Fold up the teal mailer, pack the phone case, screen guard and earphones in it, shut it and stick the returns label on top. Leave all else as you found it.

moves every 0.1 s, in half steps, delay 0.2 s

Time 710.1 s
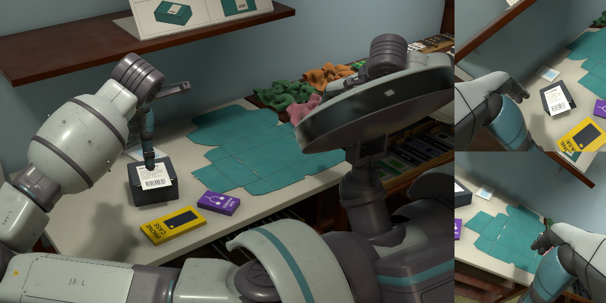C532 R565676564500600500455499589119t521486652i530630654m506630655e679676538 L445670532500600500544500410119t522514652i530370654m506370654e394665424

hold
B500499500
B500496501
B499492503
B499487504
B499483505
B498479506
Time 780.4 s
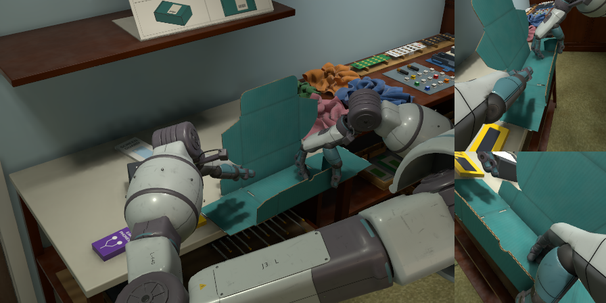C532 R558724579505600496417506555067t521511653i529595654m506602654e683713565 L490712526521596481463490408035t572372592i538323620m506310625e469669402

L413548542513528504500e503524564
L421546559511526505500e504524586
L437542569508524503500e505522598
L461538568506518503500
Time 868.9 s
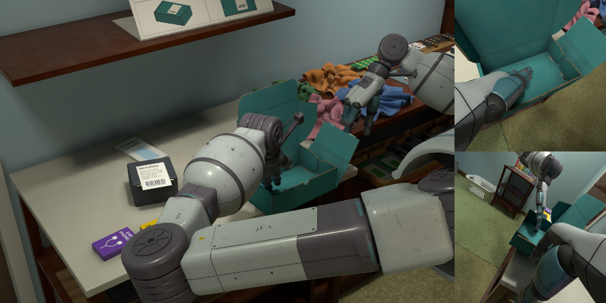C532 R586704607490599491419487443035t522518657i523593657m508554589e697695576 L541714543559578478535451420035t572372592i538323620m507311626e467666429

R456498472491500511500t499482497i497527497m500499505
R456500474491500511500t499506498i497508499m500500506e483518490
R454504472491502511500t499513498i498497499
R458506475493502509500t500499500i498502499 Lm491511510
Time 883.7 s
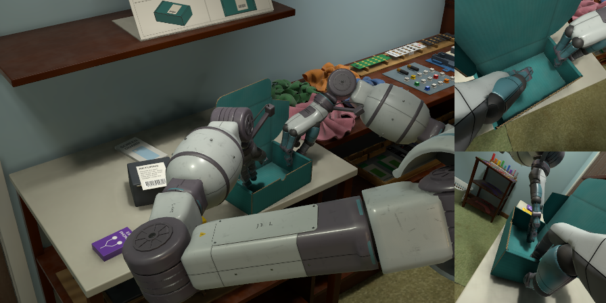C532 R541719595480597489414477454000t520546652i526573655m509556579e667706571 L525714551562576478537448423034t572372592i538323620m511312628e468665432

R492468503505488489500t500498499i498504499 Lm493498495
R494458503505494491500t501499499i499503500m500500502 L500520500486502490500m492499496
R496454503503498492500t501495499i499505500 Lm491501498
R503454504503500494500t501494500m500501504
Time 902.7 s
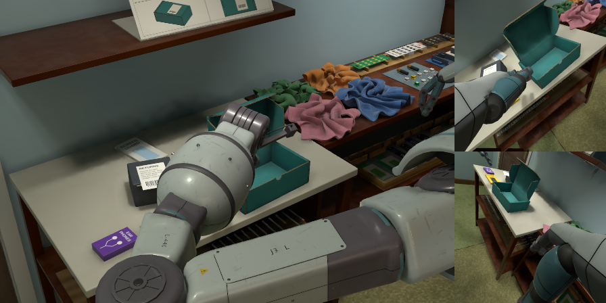C532 R650686601501599486405505530119t521486652i530626655m505630654e747693545 L507692508518597487537481409034t572372592i538323620m507312627e468642382

hold
hold
R500500500
R502498498
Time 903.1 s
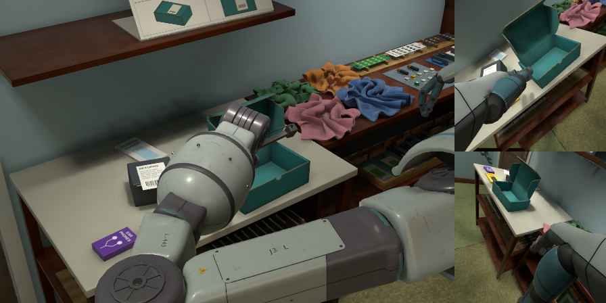C532 R650686601502599486405506530119t521486652i530625655m505630654e747693545 L507692508518597486537481409035t572372592i538323620m507311626e468642382

R504496497
hold
hold
hold
B501501500
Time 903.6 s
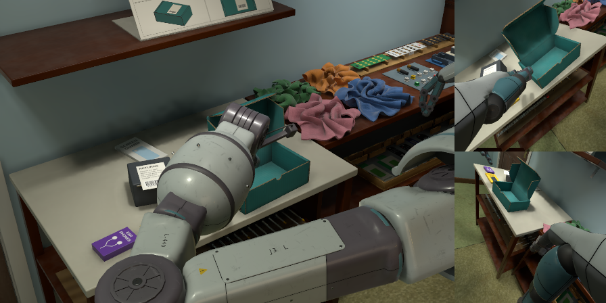C532 R650685601502599486405506530119t521486652i530625655m505630654e747693545 L507692508518597486537481409035t572372592i538323620m507311626e468642382

B505506500
B511513500
B517520499
B522526499
B525531499
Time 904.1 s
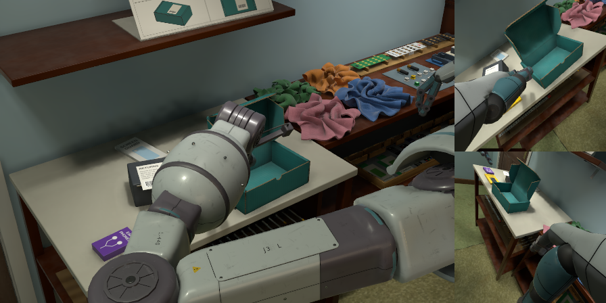C532 R647685601502599486405506530119t521486652i530625655m505630654e744693545 L504691508517598486537481409035t572372592i538323620m507311626e464642383

B527533499
B528533499
B527532499
B525530499
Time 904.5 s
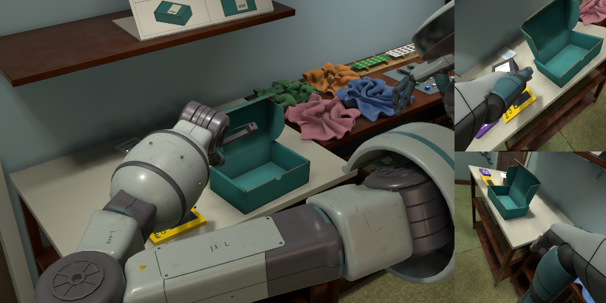C532 R627685603502599486405506530119t521486652i530625655m505630654e723693546 L483692510518597486537481409035t572372592i538323620m507311626e443642385

B521526499
B517520499
B511513500
B505506500
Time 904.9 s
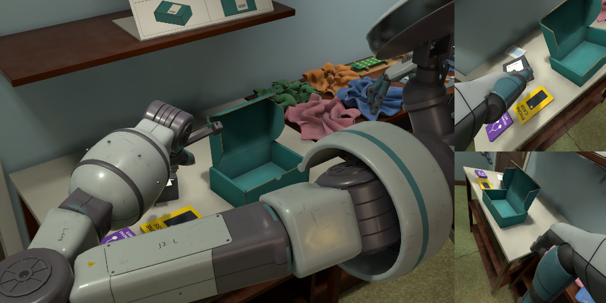C532 R613685604502599486405507531119t521486652i530625655m505630654e711692547 L469692512518597486537480409035t572372592i538323620m507311626e431642387

hold
hold
hold
hold
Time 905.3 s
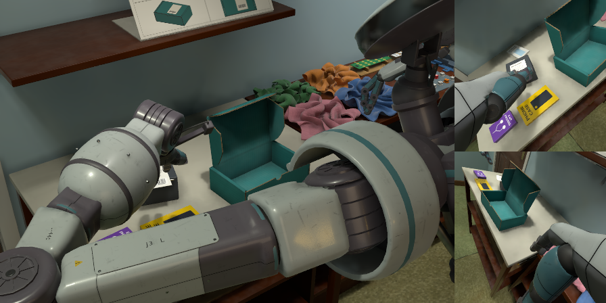C532 R611685604502599486405506531119t521486652i530625655m505630654e707692548 L467692513518597486536480409035t572372592i538323620m507311626e426642387

hold
Lt502501501i499501501
Lt519517510i495509510m499517514
Lt527550532i489524522m499574529
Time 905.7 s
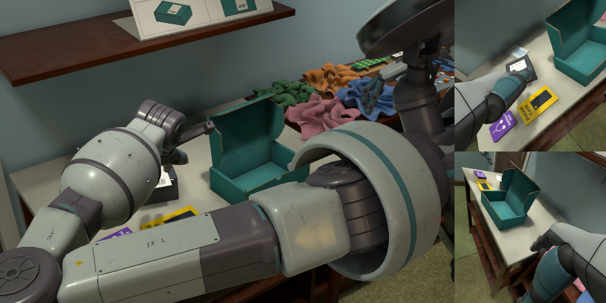C532 R611685604502599486405506531119t521486652i530625655m505630654e707693548 L467692512518597486537480409035t573372592i538323620m507311626e426642387

Lt508586551i487534526m500621499
Lt460609553i489534521m502611456
Lt430596533i494527513m504563444
Lt440557512
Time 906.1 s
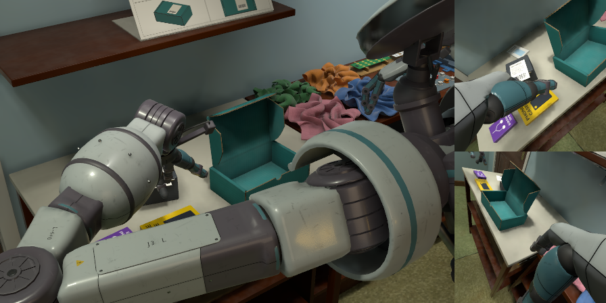C532 R611685604502599486405506531119t521486652i530625655m505630654e707693548 L467692512518597486536480409038t587451642i524355646m506428632e426642387

Lt469530498
Lt489513497i500502501m500501493
Lt492502499i500505502
L496506513502496502500t493500499i500503501
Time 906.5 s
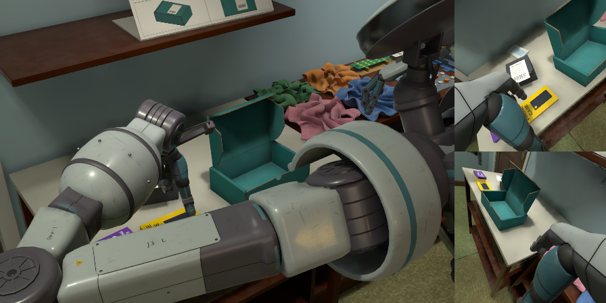C532 R611685604502599486405506531119t521486652i530625655m505630654e707693548 L467692512518597486536481409083t528511653i522370652m509445597e426642387

L492514527507492505500i500505501m500500499
L487520538509490507500t499497501i500502501
L485520540509488507500t500498501i500503501
L487520540509488507500t500495501i500503501
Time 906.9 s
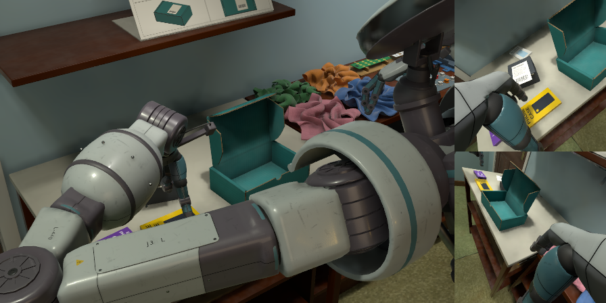C532 R611685604502599486405506531119t521486652i530625655m505630654e707693548 L465694518516598491541485410080t522511652i522375654m508446593e426645391

L489520538509488507500t500496501i500509502m500500499
L489522540509490507500t499501499i499497499m500501500
L487524540509490507500t499500499i499497498m500500501
L487536540511488507500t500498499i500496498m500500501
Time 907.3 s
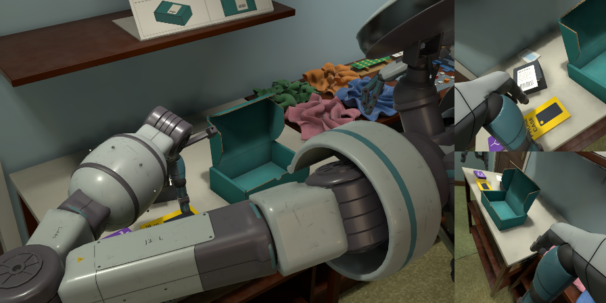C532 R611685604502599486405506531119t521486652i530625655m505630654e707692548 L462699527512599498549492413070t522506654i522385657m508446592e425650397

L487554536509488507500t500495500i500499499e502530526
L491578525507492505500t500495500i500497498e504532518
L496596513i500495498e507536505
L500576502502500502500t500498500i500495498e506526499
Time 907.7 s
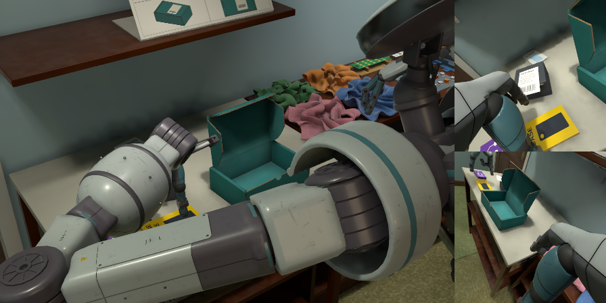C532 R611685604502599486405506531119t521486652i530625655m505630654e707692548 L460710535508600505556499417066t521503653i522386657m508446593e425656402

L500534498t500491501i500500499m500500498e504512497
Lt500499500i499490498m500500499
Lt500501500i499493498
L500500500i500493497m500500501
